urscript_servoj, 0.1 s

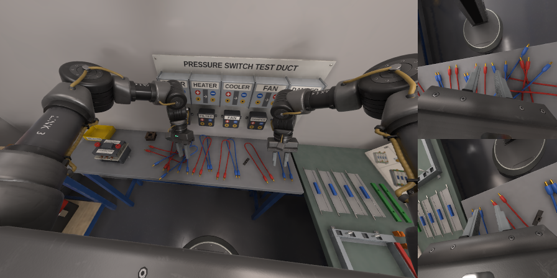R joints 103 17 -135 85 -69 31 -20, 494 -278 985, -37 -16 -91, 11 97 -22, 32. L joints 95 18 -115 84 -71 32 -49, 489 159 995, -40 -12 -91, 35 90 -27, 32. Torso joints 840. Base. Head 6 49. Camera 128 8 1534, 66 7 -75, 10 -100 0
servoj([1.7920, 0.3026, -2.3635, 1.4901, -1.2000, 0.5406, -0.3517]) # right
rq_move(180) # right
servoj([1.6647, 0.3185, -2.0148, 1.4580, -1.2340, 0.5604, -0.8633]) # left
rq_move(181) # left
set_torso([0.840])
set_base([0.000, 0.000, 0.0000])
set_head([0.0994, 0.8503])

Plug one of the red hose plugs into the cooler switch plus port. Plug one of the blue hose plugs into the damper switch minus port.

servoj([1.7148, 0.2618, -2.3894, 1.3871, -1.1975, 0.5620, -0.8101]) # right
servoj([1.5967, 0.2469, -2.0701, 1.3215, -1.2481, 0.5792, -0.5371]) # left
set_base([0.000, 0.000, 0.0001])
